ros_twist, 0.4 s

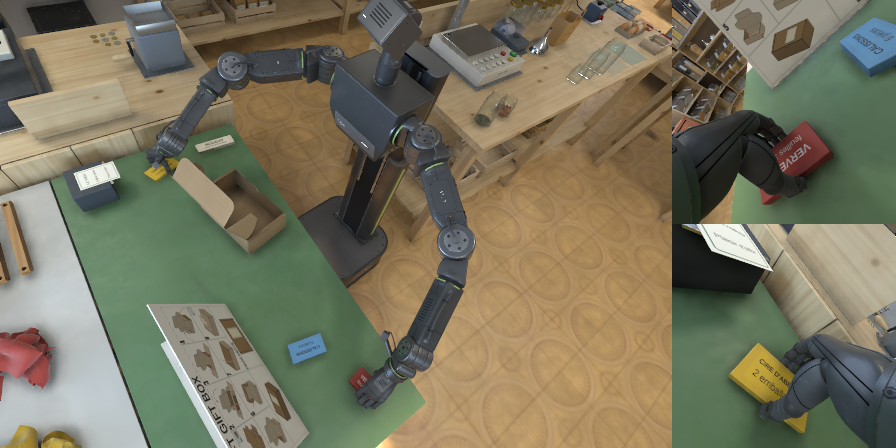R 640 -402 13, 0 0 -100, 32 -95 0, 54, tips 13 4 105, 17 70 105, 3 70 105, -10 70 103, -23 65 92. L 552 596 14, 0 0 -100, -100 -5 0, 52, tips 13 -6 104, 17 -71 105, 3 -72 105, -11 -70 102, -23 -67 92. Base. Camera 821 521 1036, -45 -31 -84, -75 64 16

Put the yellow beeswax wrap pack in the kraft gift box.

right_twist: {linear: {x: 0.000, y: 0.000, z: 0.000}, angular: {x: 0.00, y: 0.00, z: 0.00}}
right_gripper: {position: 0.037}
right_thumb: {thumb_x: 0.002, thumb_y: 0.028, thumb_z: 0.000}
right_index: {index_x: 0.001, index_y: -0.005, index_z: 0.000}
right_middle: {middle_x: 0.000, middle_y: -0.008, middle_z: 0.000}
right_ring: {ring_x: 0.000, ring_y: -0.009, ring_z: 0.000}
right_little: {little_x: 0.000, little_y: 0.006, little_z: 0.000}
left_twist: {linear: {x: 0.000, y: 0.000, z: 0.000}, angular: {x: 0.00, y: 0.00, z: 0.00}}
left_gripper: {position: 0.035}
left_thumb: {thumb_x: 0.000, thumb_y: -0.009, thumb_z: -0.001}
left_index: {index_x: 0.000, index_y: 0.009, index_z: 0.000}
left_middle: {middle_x: 0.001, middle_y: 0.009, middle_z: -0.002}
left_ring: {ring_x: 0.000, ring_y: 0.007, ring_z: 0.002}
left_little: {little_x: 0.000, little_y: 0.000, little_z: 0.000}
cmd_vel: {linear: {x: 0.000, y: 0.000}, angular: {z: 0.000}}
